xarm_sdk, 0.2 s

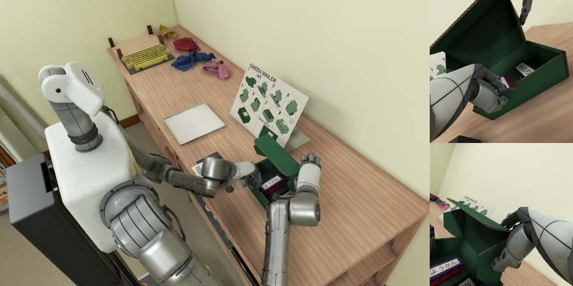R 617 -163 197, 38 55 -75, 70 36 62, 79, tips 11 3 133, 25 99 136, 7 99 135, -12 99 131. L 508 -25 69, 18 -1 -98, -98 7 -18, 0, tips 18 -46 132, 28 -58 135, 6 -60 134, -11 -61 131. Base. Camera 92 -659 1016, 30 67 -68, 85 -51 -13
right.set_servo_cartesian([617.2, -162.9, 196.6, 140.4, -14.1, 129.0])
right.set_gripper_position(651)
right.move_thumb(10.9, 3.2, 133.5)
right.move_index(24.7, 99.1, 135.6)
right.move_middle(6.7, 98.6, 135.5)
right.move_ring(-11.7, 98.7, 131.4)
left.set_servo_cartesian([507.8, -24.7, 68.9, -169.7, 0.1, -93.8])
left.set_gripper_position(0)
left.move_thumb(18.0, -46.0, 131.8)
left.move_index(28.2, -58.4, 134.6)
left.move_middle(5.7, -59.7, 134.1)
left.move_ring(-11.2, -60.8, 131.0)
base.move(0.0, 0.0, 0.0)

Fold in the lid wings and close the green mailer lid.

right.set_servo_cartesian([619.4, -150.5, 194.5, 141.3, -16.2, 131.7])
right.set_gripper_position(556)
right.move_thumb(11.9, 13.1, 134.5)
right.move_index(24.7, 96.3, 135.7)
right.move_middle(6.9, 97.4, 135.5)
right.move_ring(-11.7, 94.6, 131.4)
left.set_servo_cartesian([507.4, -25.1, 63.5, -170.0, 0.1, -94.0])
left.move_thumb(18.0, -71.3, 119.0)
left.move_index(21.4, -38.7, 124.4)
left.move_middle(5.5, -52.6, 130.9)
left.move_ring(-11.1, -56.6, 129.3)
